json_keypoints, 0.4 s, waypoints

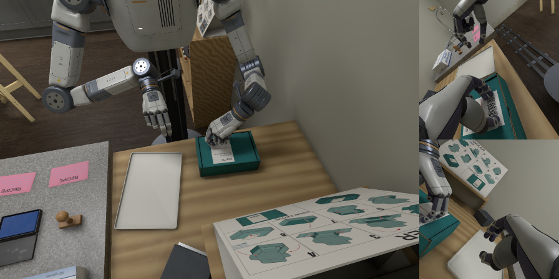R 402 -36 142, 50 5 -86, 86 8 50, 28, tips 15 26 124, 23 68 125, 6 68 125, -10 40 66, -21 39 59. L 435 150 79, 1 0 -100, -10 100 -1, 41, tips 15 -18 124, 24 -74 125, 6 -74 125, -10 -40 66, -21 -39 60. Base. Camera 899 -7 747, -57 15 -81, 23 97 2
{"right": {"points": [342.2, -42.5, 245.5, 381.6, -38.4, 129.8, 422.6, -34.5, 153.7], "thumb": [15.2, 25.7, 124.4], "index": [23.5, 68.1, 125.4], "middle": [6.4, 68.3, 125.3], "ring": [-9.7, 40.0, 65.7], "little": [-21.1, 39.3, 59.3]}, "left": {"points": [433.1, 150.9, 198.7, 431.9, 180.7, 78.6, 437.8, 119.9, 78.9], "thumb": [14.5, -17.9, 123.9], "index": [23.6, -74.0, 125.1], "middle": [5.6, -73.9, 124.6], "ring": [-9.6, -40.0, 65.9], "little": [-21.3, -39.4, 59.7]}, "base": [0.0, 0.0, 0.000]}

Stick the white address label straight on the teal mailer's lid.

{"right": {"points": [344.3, -41.4, 244.5, 383.0, -37.6, 128.4, 425.1, -33.6, 152.8], "thumb": [15.5, 25.7, 124.4], "middle": [6.2, 68.1, 124.5], "ring": [-9.8, 40.1, 65.6], "little": [-21.2, 39.6, 58.4]}, "left": {"points": [439.4, 156.7, 221.6, 436.2, 188.3, 101.8, 442.3, 126.7, 101.4], "thumb": [14.8, -18.0, 124.1], "index": [23.7, -74.9, 125.5], "middle": [5.9, -75.5, 125.1], "ring": [-9.7, -39.9, 65.2], "little": [-21.3, -39.1, 59.9]}, "base": [0.1, -0.5, 0.000]}
